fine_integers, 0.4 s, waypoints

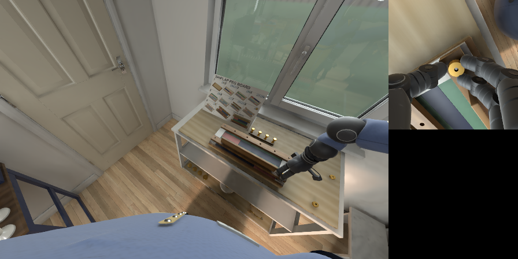R 499 -399 829, 1 1 -100, -50 87 0, 16, tips 0 -21 177, 15 20 178, -15 17 177. Base. Camera 130 10 1514, 63 15 -76, 23 -97 -1
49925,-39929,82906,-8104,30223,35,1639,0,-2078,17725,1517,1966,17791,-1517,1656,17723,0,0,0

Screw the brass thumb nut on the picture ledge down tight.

49834,-39872,83138,-16571,26617,56,2571,0,-2596,17708,1517,2487,17770,-1517,2117,17679,-2,-6,-2
